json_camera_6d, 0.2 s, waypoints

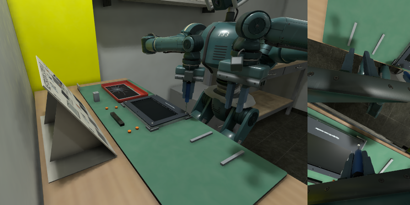R 142 -29 746, -2 91 41, 95 15 -27, 17. L 227 10 501, -2 91 41, -65 -32 68, 22. Base. Camera 392, 2 -91 -41
{"right": {"position": [0.142, -0.029, 0.746], "rotation": [0.310, -0.387, 0.869, 0.951, 0.146, -0.274], "gripper": 0.017}, "left": {"position": [0.227, 0.010, 0.501], "rotation": [-0.756, 0.258, -0.602, -0.654, -0.321, 0.685], "gripper": 0.022}, "base": [0.000, 0.000, 0.000]}

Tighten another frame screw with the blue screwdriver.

{"right": {"position": [0.143, -0.029, 0.746], "rotation": [-0.138, -0.411, 0.901, 0.990, -0.037, 0.135], "gripper": 0.000}, "left": {"position": [0.227, 0.010, 0.501], "rotation": [-0.756, 0.258, -0.602, -0.655, -0.321, 0.684], "gripper": 0.022}, "base": [0.000, 0.000, 0.000]}
